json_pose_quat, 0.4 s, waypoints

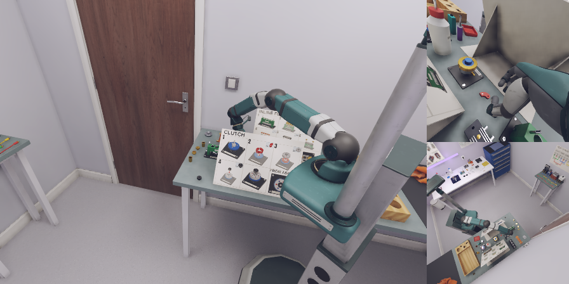R 555 -109 79, -12 -26 -96, -86 51 -3, 16, tips 17 25 106, 17 69 107, 6 44 74. Base. Camera -144 776 859, 62 -55 -55, -63 -77 6
{"arm": {"position": [0.555, -0.109, 0.079], "rotation": [0.118, 0.489, -0.860, 0.083], "gripper": 0.016, "thumb": [0.017, 0.025, 0.106], "index": [0.017, 0.069, 0.107], "middle": [0.006, 0.044, 0.074]}, "base": [0.000, 0.000, 0.000]}

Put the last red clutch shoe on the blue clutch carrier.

{"arm": {"position": [0.546, -0.106, 0.066], "rotation": [0.117, 0.520, -0.845, 0.051], "thumb": [0.016, 0.025, 0.106], "index": [0.017, 0.070, 0.107]}}
